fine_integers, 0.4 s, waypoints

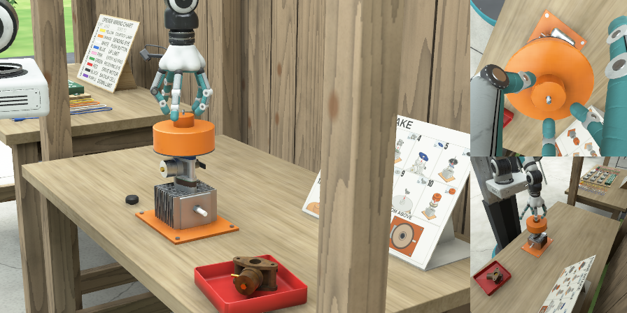R 472 -42 1026, 0 0 -100, 99 -14 0, 60, tips 0 -38 146, 100 -33 140, 22 31 147, -22 31 146, -99 -32 140. Base. Camera 31 -1671 1395, 32 91 -28, 94 -33 0
47225,-4164,102568,23689,20628,-2,6044,0,-3839,14636,10003,-3263,13951,2223,3075,14654,-2219,3124,14641,-9862,-3196,14010,0,0,0

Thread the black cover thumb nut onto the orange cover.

45993,-1901,106519,19142,24876,4,6293,0,-3922,14631,11182,-3664,12963,2321,3179,14652,-2303,3227,14639,-11195,-3654,13007,-13,9,3
